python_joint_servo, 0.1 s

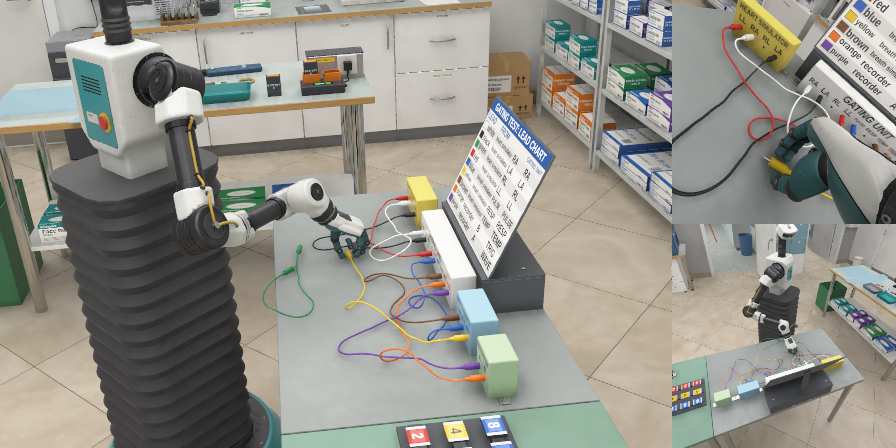R joints -27 30 115 1 -56 53, 321 -380 15, 4 7 -100, 87 -50 0, 22, tips 14 28 125, 24 65 125, 7 65 125, -10 40 66, -22 39 59. Torso joints 451. Base. Camera -921 -1642 969, 62 65 -44, 70 -71 -6
arm.servo_j([-0.477, 0.531, 2.009, 0.016, -0.978, 0.926])
arm.gripper.move(0.022)
arm.move_thumb(0.014, 0.028, 0.125)
arm.move_index(0.024, 0.065, 0.125)
arm.move_middle(0.007, 0.065, 0.125)
arm.move_ring(-0.010, 0.040, 0.066)
arm.move_little(-0.022, 0.039, 0.059)
torso.move(0.451)
base.move(0.000, 0.000, 0.000)

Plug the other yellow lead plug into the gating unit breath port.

arm.servo_j([-0.478, 0.530, 2.008, 0.016, -0.976, 0.926])
arm.gripper.move(0.014)
arm.move_thumb(0.015, 0.034, 0.125)
arm.move_index(0.024, 0.060, 0.125)
arm.move_middle(0.007, 0.060, 0.125)
arm.move_little(-0.021, 0.039, 0.059)
